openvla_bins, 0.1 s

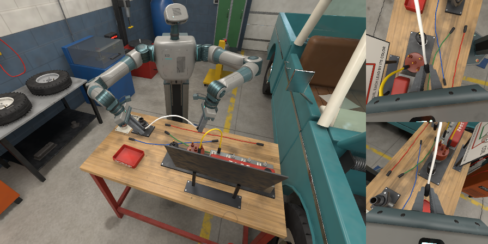R -232 48 985, 54 61 58, 4 67 -74, 17. L 97 37 990, -24 73 64, -6 -67 74, 17. Base. Camera 915, 0 -74 -67

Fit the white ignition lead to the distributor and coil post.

141 129 128 127 137 125 0 127 131 126 127 116 128 0 128 128 128
